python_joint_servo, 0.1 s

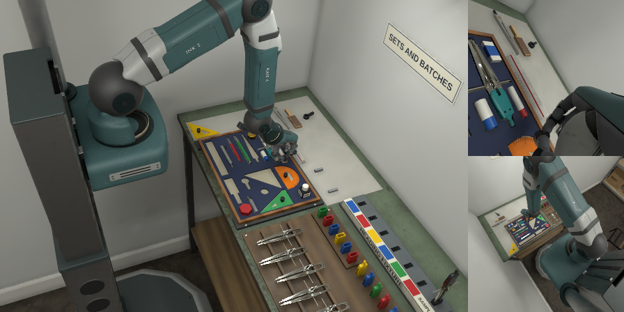R joints -5 60 119 -37 -14, 532 48 870, 5 -14 -99, 96 28 1, 0, tips 18 35 106, 19 56 108, 7 44 63. Torso joints 808. Base. Camera -33 -840 1893, 29 66 -70, 93 -38 3
arm.servo_j([-0.089, 1.041, 2.076, -0.648, -0.250])
arm.gripper.move(0.000)
arm.move_thumb(0.018, 0.035, 0.106)
arm.move_index(0.019, 0.056, 0.108)
arm.move_middle(0.007, 0.044, 0.063)
torso.move(0.808)
base.move(0.000, 0.000, 0.000)

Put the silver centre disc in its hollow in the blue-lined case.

arm.servo_j([-0.034, 1.029, 2.202, -0.755, -0.289])
arm.move_thumb(0.019, 0.039, 0.104)
arm.move_index(0.019, 0.052, 0.106)
base.move(0.000, 0.000, -0.001)
